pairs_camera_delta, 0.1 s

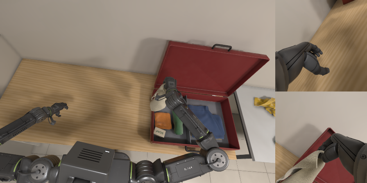R 163 -51 866, -7 -2 100, 11 -99 -1, 0, tips 11 29 103, 17 38 104, 3 41 107, -11 39 103, -23 40 92. L -515 141 996, -12 44 89, -48 76 -44, 50, tips 12 -8 104, 17 -71 105, 3 -70 105, -11 -71 102, -23 -73 92. Base. Camera 1965, 12 -44 -89

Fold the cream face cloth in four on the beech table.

R: position x=-38 y=-1 z=-2 rotation rx=+0.4 ry=+0.0 rz=+0.2 thumb thumb_x=+6 thumb_y=+28 thumb_z=-14 index index_x=-2 index_y=-15 index_z=-8 middle middle_x=+1 middle_y=-11 middle_z=-7 ring ring_x=+0 ring_y=+0 ring_z=+0 little little_x=+0 little_y=+1 little_z=+0 | L: position x=+0 y=+0 z=+0 rotation rx=+0.0 ry=+0.1 rz=+0.0 grip=-1 thumb thumb_x=+0 thumb_y=+0 thumb_z=+0 index index_x=+0 index_y=+0 index_z=+0 middle middle_x=+0 middle_y=+0 middle_z=+0 ring ring_x=+0 ring_y=+0 ring_z=+0 | base forward=+0 left=+0 turn_left=+0.0
